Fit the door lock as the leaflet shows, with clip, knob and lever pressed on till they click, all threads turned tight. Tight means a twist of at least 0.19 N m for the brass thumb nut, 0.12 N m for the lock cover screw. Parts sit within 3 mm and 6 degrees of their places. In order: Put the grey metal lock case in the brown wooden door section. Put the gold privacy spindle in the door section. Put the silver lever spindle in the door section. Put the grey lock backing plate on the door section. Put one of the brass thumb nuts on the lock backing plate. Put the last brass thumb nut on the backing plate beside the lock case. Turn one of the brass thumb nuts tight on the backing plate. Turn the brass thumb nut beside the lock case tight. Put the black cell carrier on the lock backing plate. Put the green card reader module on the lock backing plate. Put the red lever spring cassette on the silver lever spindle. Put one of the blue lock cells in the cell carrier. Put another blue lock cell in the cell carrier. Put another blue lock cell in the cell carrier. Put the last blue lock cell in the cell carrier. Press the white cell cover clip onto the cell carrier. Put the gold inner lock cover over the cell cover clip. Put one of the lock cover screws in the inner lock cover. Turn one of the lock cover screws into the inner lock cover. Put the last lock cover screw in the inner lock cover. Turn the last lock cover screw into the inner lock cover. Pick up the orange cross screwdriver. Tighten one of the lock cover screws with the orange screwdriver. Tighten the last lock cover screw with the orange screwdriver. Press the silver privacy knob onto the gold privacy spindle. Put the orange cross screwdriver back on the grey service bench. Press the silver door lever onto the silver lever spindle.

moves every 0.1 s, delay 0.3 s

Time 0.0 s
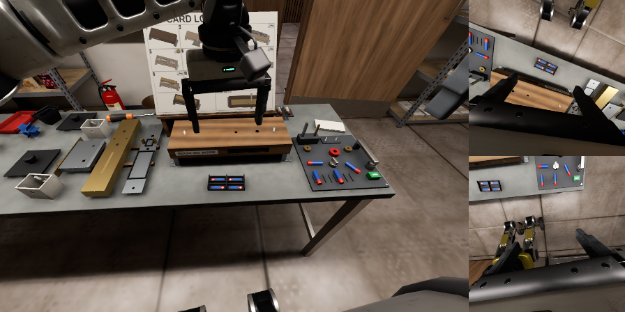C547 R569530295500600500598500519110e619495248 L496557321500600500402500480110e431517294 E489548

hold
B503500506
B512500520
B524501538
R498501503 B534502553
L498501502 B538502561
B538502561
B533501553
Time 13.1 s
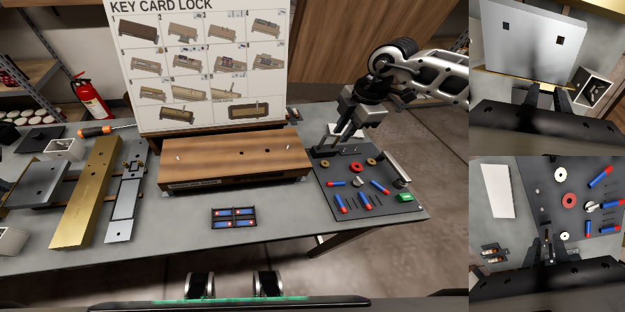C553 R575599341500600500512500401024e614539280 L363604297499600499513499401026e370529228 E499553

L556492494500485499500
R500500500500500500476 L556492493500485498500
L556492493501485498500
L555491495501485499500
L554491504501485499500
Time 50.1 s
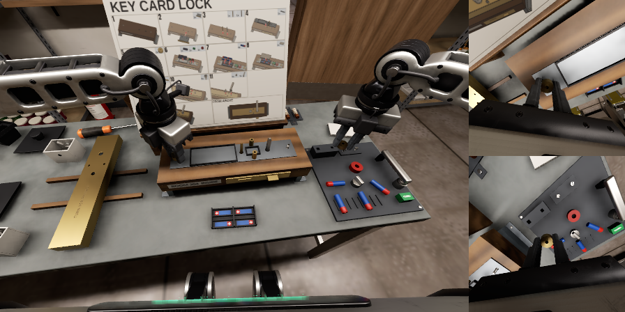C553 R569594329500600500597500475023e618535275 L463594320500600500574500433022e398534291 E499553

R451490498499460500500 L501499501500557499500
R456494498499463501500 L501499501500557499500
R469500499500473501500 L501499501500557500500e501496501
R482505500500485500500 L501499501500557500500
R493505500500494500500 L501499501499557500500
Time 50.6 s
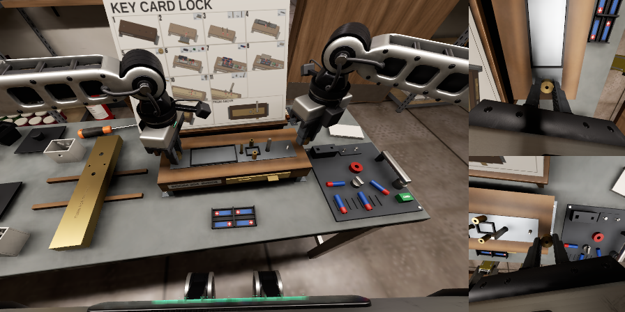C553 R542588329501600500587500549023e605535290 L463594320500600500479500402022e398533291 E499553

L501499501499557500500
L501499501500557500500
L501499501500556500500e501496501
L501499501500556500500
L501499501500557500500
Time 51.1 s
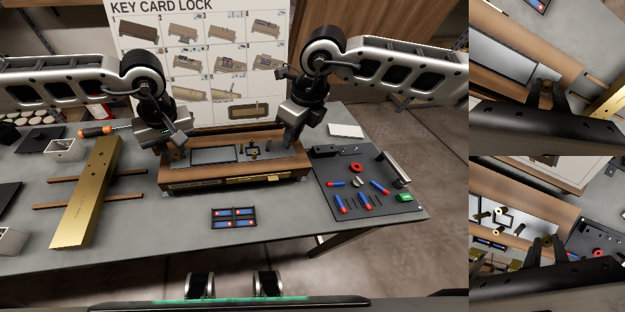C553 R535589329500600500575500566023e599536295 L463595320500600500405500469022e398532291 E499553

L501499501500557500500
L501499501500553500511
L501499501500534500500
L501499501500513500500
hold
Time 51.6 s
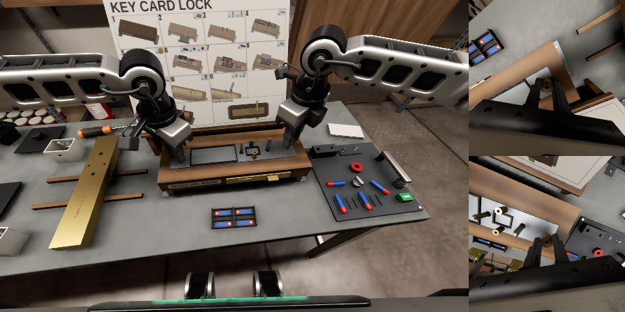C553 R535589328500600500575500566023e599536295 L463594320500600500425500566022e398531291 E499553

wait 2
R500501500
R499503500
R499505500
R500505501
R500505501
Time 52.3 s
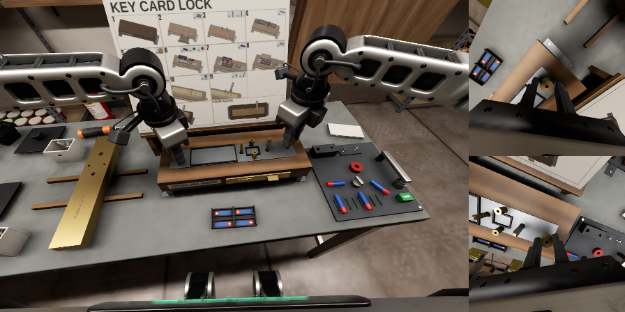C553 R535590328500600500575500566023e599536295 L463594320500600500440500580033e398531291 E499553

R500505500
R500506500
R500505500
hold
hold
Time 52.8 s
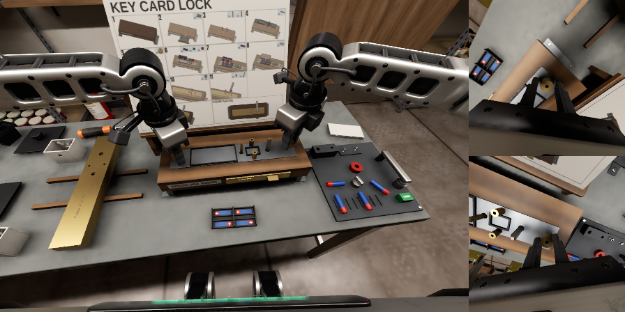C553 R535592329500600500575500566023e599537295 L464594320500600500440500580033e398531291 E499553

R500501500500523500500 L499500500500477500500e500498500
R500501500500546500500 L499501500500453500500
R500501500500556500500 L500501500500444500500
R500501500500557500500 L500501500500444500500
R500501500500557500500e500500500 L500500500500443500500e500500500
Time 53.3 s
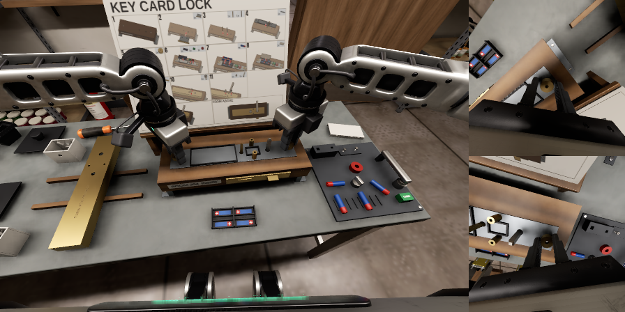C553 R535593329500600500588500548022e599538295 L463594320500600500423500564033e398530291 E499553

R500501500500557500500 L500500500500443500500
R500501500500557500500 L500500500500443500500
R500500500500557500500 L500501500500443500500
R500500500500557500500 L500500500500443500500
R500500500500557500500 L500500500500443500500e498499499
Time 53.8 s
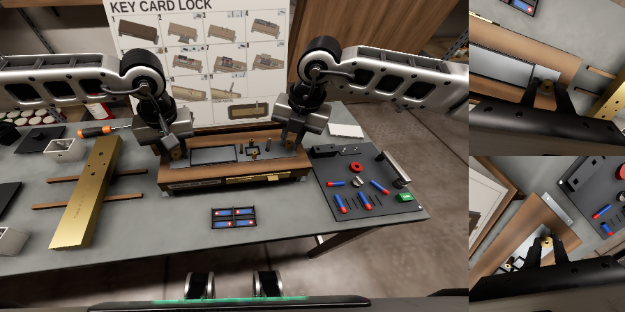C553 R535593329500600500585500448022e599539295 L463594320500600500406500466033e398531291 E499553

R500500500500557500500 L500500500500443500500
R500500501500556500500 L500500500500443500500
R500500501500556500500 L500500500500443500500
R500500501500557500500 L500500500500443500500
R500500501500557500500 L500500500500444500500
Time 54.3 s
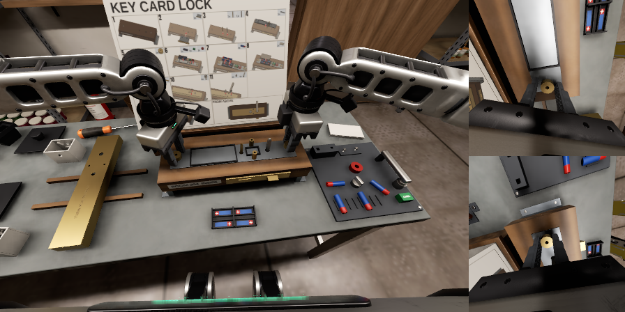C553 R535593329500600500497500400022e599541294 L463595320500600500482500402033e398532291 E499553

R500500501500557500500 L500500500500444500500e500500500
R500500501500557500500 L500500500500443500500
R500500501500557500500e501502499 L500500500500443500500
R500500501500557500500 L500500500500443500500
R500500501500557500500 L500501500500443500500
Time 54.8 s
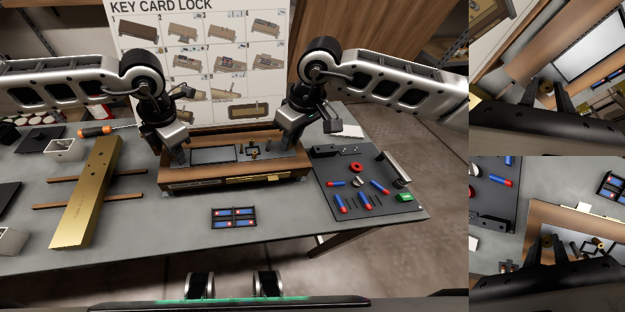C553 R535593329500600500412500452022e598543294 L463594320500600500576500435033e397533291 E499553

R500500501500557500500 L500501500500443501500
R500500501501557500500 L500500500500443501500
R500500501501557500500 L500500501500443500500e500500500
R500500501500557500500 L500500500500443500500
R500500500500557500500 L500500500500443500500
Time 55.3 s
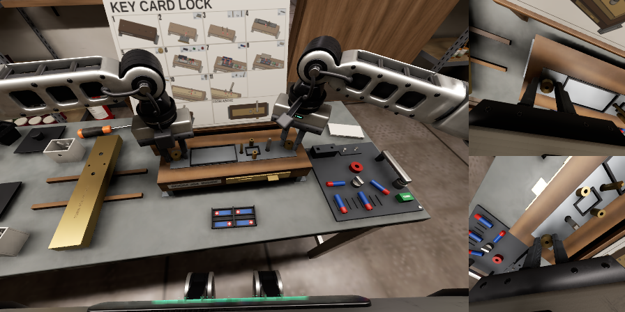C553 R535593328500600500414500551022e598546294 L463594320500600500594500534033e397535291 E499553

R500500500500554500511 L501500500500447500467
R500500500500534500500 L500500500500467500500
R500500500500513500500 L500500500500488500500
hold
hold
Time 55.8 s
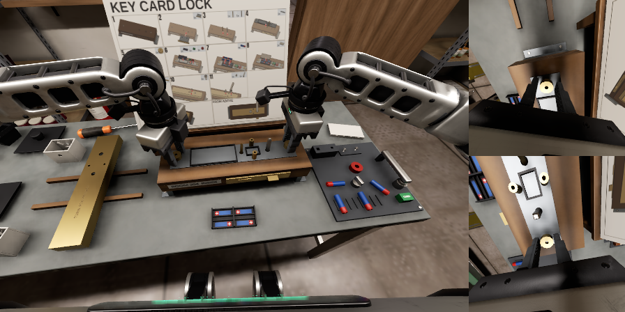C553 R535593329500600500497500600033e597549293 L463595320500600500523500597023e398536290 E499553

hold
R500501500500476500500 L500500501500523500500
R500501500500453500500 L500500501500547500500
R500501500500444500500 L500500501500556500500e500493501
R500501501500443500500 L500500501500557500500
R501501501500443500500 L500500501500557500500
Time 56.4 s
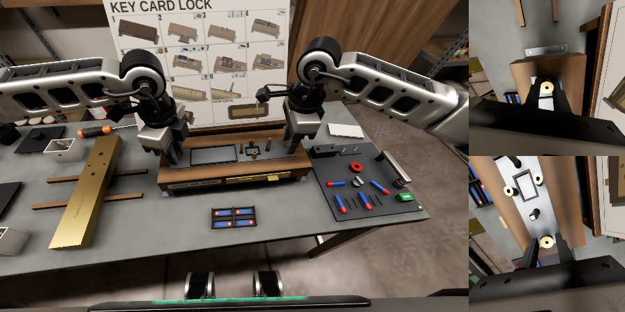C553 R535594329500600500489500599033e597549293 L463595320500600500531500595023e398537291 E499553

R500501501500443500500 L500500501500557500500
R500501500500443500500e502492501 L500500501500558500500
R500501500500443500500 L500500501500558499500
R500500500500444500500 L500500501500557500500
R500500500500444500500 L500500501500557500500
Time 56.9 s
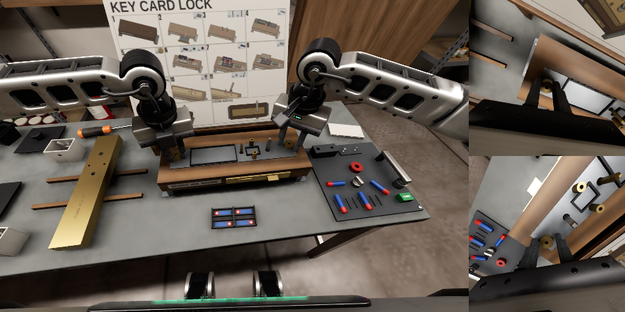C553 R535594329500600500408500540033e598546294 L463595320500600500598500522023e398535291 E499553

R500500500500443500500 L500499501500557500500
R501500500500443500500 L500499501500557500500e499494500
R500500500500443500500 L500499501500558499500
R500500500500443500500 L500499501500558500500
R500500500500443500500 L500499501500557500500
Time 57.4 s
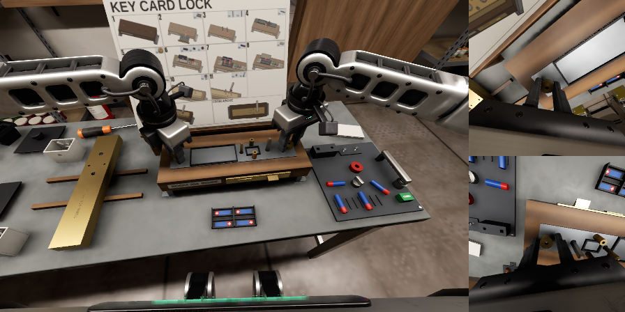C553 R535594329500600500413500450033e598543294 L463595320500600500575500434023e398534291 E499553

R500500500500443500500 L500499501500556500500
R500500500500443500500 L500499501500557500500
R500500501500443500500 L500499501500557500500
R500500501500443500500 L500499501500557500500e501494501
R500500500500444500500 L500499501500557500500
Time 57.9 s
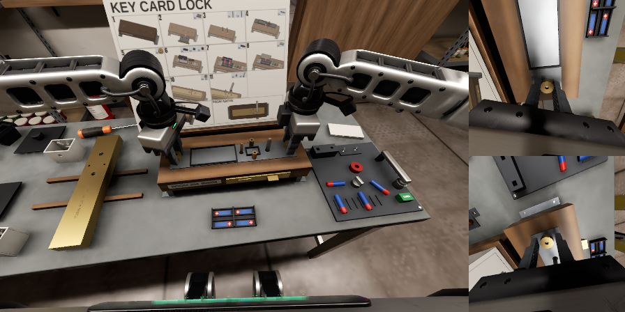C553 R535594329500600500511500401033e599541294 L463595320500600500470500405023e397533291 E499553

R500500499500444500500 L500499500500557500500
R500500500500443500500 L500499500500557500500
R500500500500443500500 L500499500500557500500
R500500500500443500500 L500499501500557500500
R500500500500443499500e500495501 L500499501500557500500
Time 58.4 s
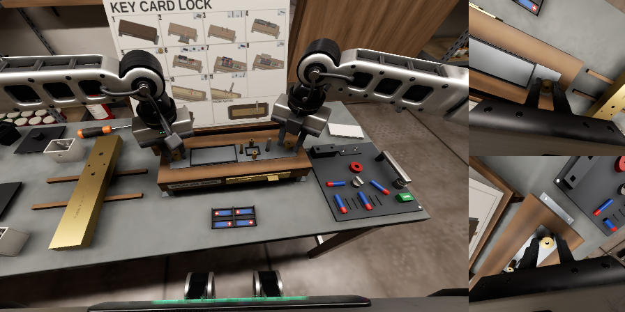C553 R535594329500600500591500459033e599540294 L463595320500600500402500479023e397531291 E499553

R500500500500447499467 L500499501500553500510
R500500500500466500500 L500499500500533500500
L500500499500512500500
L500500499500502500500
hold
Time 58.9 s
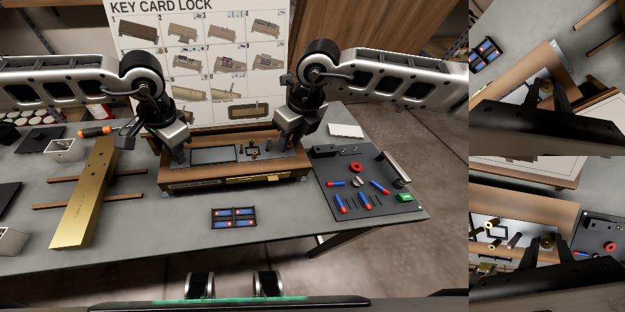C553 R535594329500600500582500557033e599538295 L463595320500600500431500573033e398531291 E499553

R500501500500500500500
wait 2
R500501500500523500500 L500501501500477500500e501496501
R500501500500547500500 L500500500500454500500
R500500500500556500500 L500500500500444500500
R500500500500557500500 L500500500500443500500
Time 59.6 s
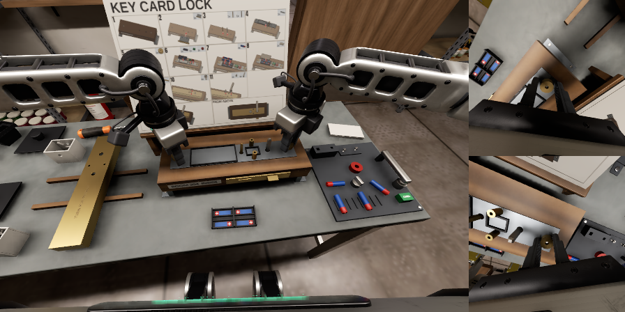C553 R535594329500600500577500564023e599538295 L463595320500600500437500578033e397531291 E499553

R500500500500557500500e500500500 L500500500499443500500
R500500500500557500500 L500500500499443500500
R500500500500557501500 L500500500500443500500
R500500500500557500500 L500500500500443500500
R500500500500557500500 L500500500500443500500
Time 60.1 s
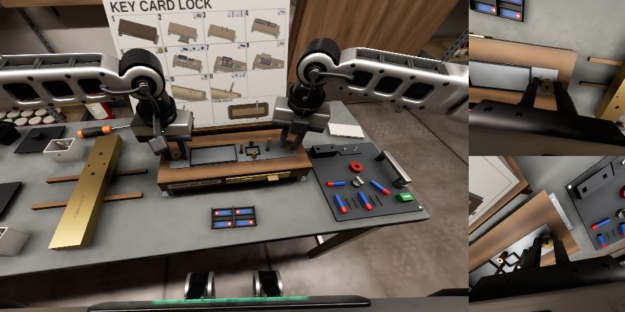C553 R535594329500600500594500467023e599539295 L463594320500600500401500487033e398531291 E499553

R499500500500557500500 L500500500500443500500e500500500
R499500500500557500500 L500500500500443500500
R499500500501557500500 L500500500500443500500
R499500500500557500500 L500500500500443500500
R499500500500557501500 L500500500500443500500
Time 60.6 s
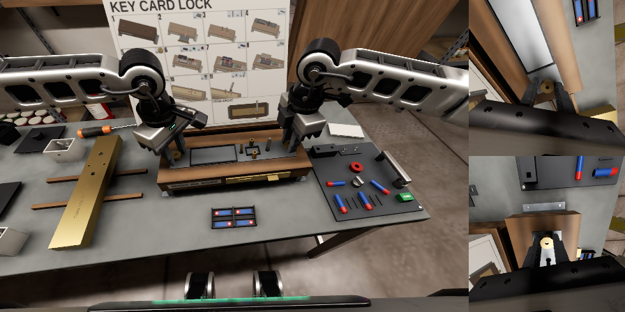C553 R535594329500600500519500402023e599541294 L463594320500600500462500407033e398532291 E499553

R499500501501557500500 L500500500500444500500e500500500
R499500501500557500500 L500500500500444500500
R500500501501557500500 L500500500500443500500
R500500501501557500500 L500501500500443500500
R500500501500557500500e501502499 L500500500500443500500
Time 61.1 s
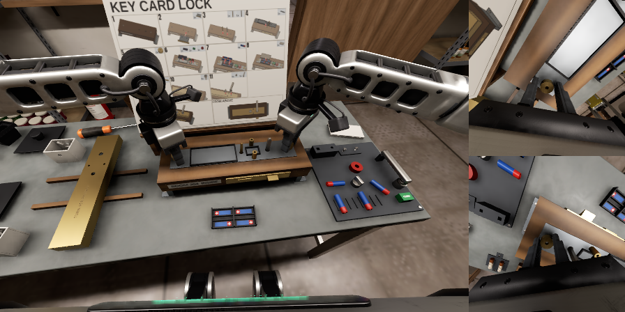C553 R535594328500600500424500435023e598543294 L463594320500600500561500421033e397533291 E499553

R500500501500557500500 L500500500500443500500
R500500501501557500500 L499500500500443500500e500499500
R500500501501557500500 L500500500500443500500
R500500501500557500500 L500500500500443500500
R500500501500557500500 L500500500499443500500
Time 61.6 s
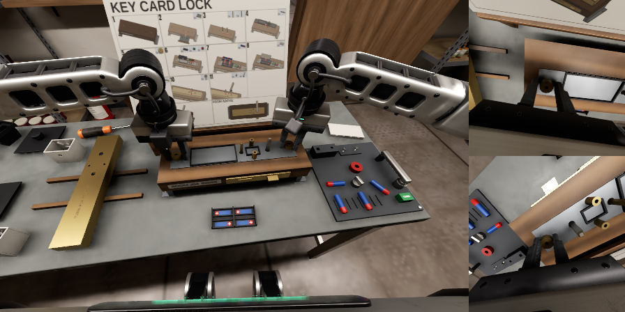C553 R535594328500600500406500533023e598545294 L463594320500600500599500514033e397535291 E499553

R500500501500557500500 L500500500499443500500
R500500501500553500500 L500500500500447500500
R500500501500534500500 L500501500500467501500
L500500500500488500500
L500500500500498500500
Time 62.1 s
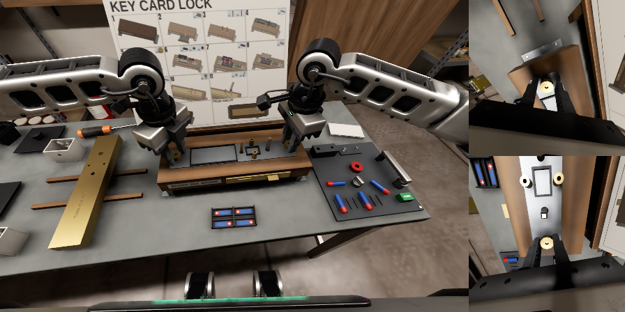C553 R535594329500600500481500598023e597548293 L463594320500600500538500593033e397536290 E499553

R500500500500500500510 L500500500500500500467
hold
hold
hold
hold
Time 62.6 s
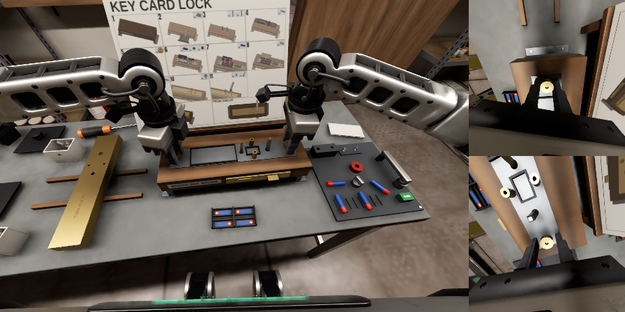C553 R535594329500600500502500600033e597549293 L463594320500600500519500598024e397537290 E499553

hold
R500500500500476500500 L500500501500523500500
R500500500500453500500 L500500501500547500500e499495500
R501500500500444500500 L500500501500556500500
R501500501500444500500 L500500501500556500500
R500500501500443500500 L500500501500557500500
R499500500500443500500 L500500501500557500500
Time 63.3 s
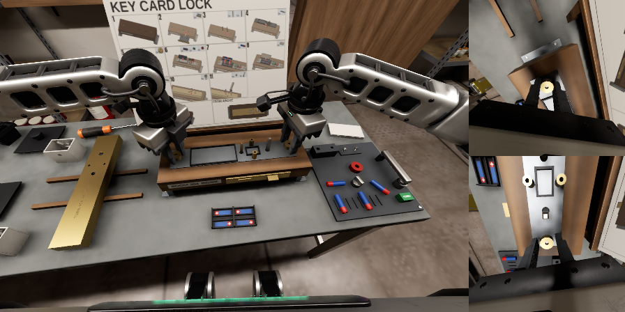C553 R535594329500600500459500591033e597549293 L463595320500600500559500581024e397536290 E499553

R500500500500443500500 L500500501500557500500e501496501
R500500500500443500500 L500500501500557500500
R500500500500443500500 L500500501500557500500
R500500500500443500500 L500500501500557500500
R500500501500443501500 L500500501500557500500
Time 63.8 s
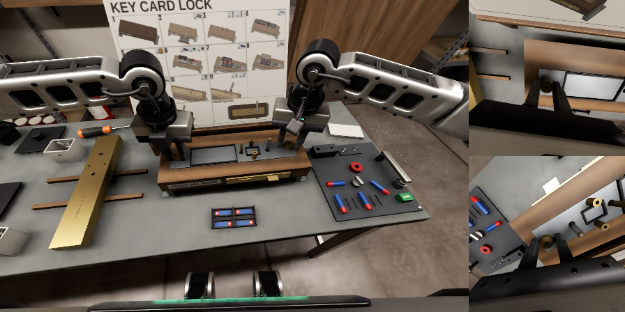C553 R535594329500600500401500510033e598546294 L463595320500600500599500490024e397535291 E499553

R500500500500443500500e502492501 L500500501500557500500e501495501
R501500500500444500500 L500500501500557500500
R500500500500444500500 L500500501500557500500
R500500500500443500500 L500500501500557500500
R500500500500443500500 L500500501500557500500
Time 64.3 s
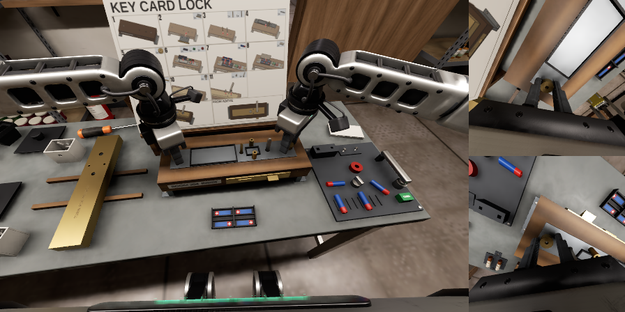C553 R535594329500600500442500419033e598543294 L463594320500600500541500409024e397533291 E499553

R500500501500443500500 L500500501500557500500
R500500501500443500500 L500500501500556500500e501494501
R500500500500443500500 L500500501500556500500
R500500500500443500500 L500500501500557500500
R500500500500443500500 L500499501500557500500
